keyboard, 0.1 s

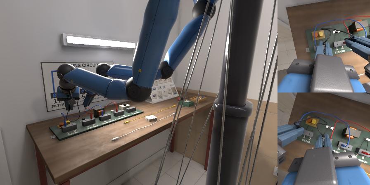R -289 245 805, -51 84 20, 31 -3 95, 9. L -357 246 743, -25 84 49, 92 5 39, 9. Base. Camera 384, 0 22 98, 100 -1 0

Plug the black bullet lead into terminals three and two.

R> d1 f16 s5 e1 j1 x9 L> d4 f14 s3 i1 x9
